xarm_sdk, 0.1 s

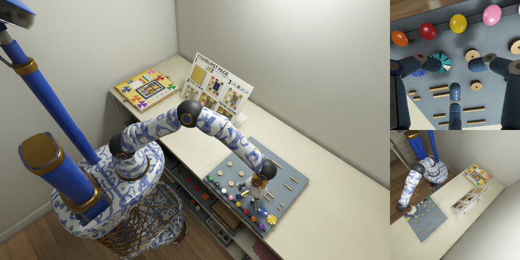R 355 -470 55, 0 0 -100, 68 73 0, 42, tips 0 -29 132, 25 15 132, -25 15 133. Base. Camera -65 -560 983, 42 45 -79, 73 -69 0
arm.set_servo_cartesian([355.4, -469.5, 54.5, -180.0, -0.3, 136.9])
arm.set_gripper_position(252)
arm.move_thumb(0.0, -29.4, 132.2)
arm.move_index(24.8, 14.6, 132.1)
arm.move_middle(-25.2, 14.6, 132.6)
base.move(0.0, 0.0, 0.0)

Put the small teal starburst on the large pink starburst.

arm.set_servo_cartesian([353.4, -494.9, 53.3, -179.7, 0.3, 134.9])
arm.set_gripper_position(254)
arm.move_thumb(0.0, -29.8, 131.7)
arm.move_index(25.1, 14.8, 132.2)
arm.move_middle(-25.4, 14.8, 132.7)
base.move(0.0, 0.1, 0.0)
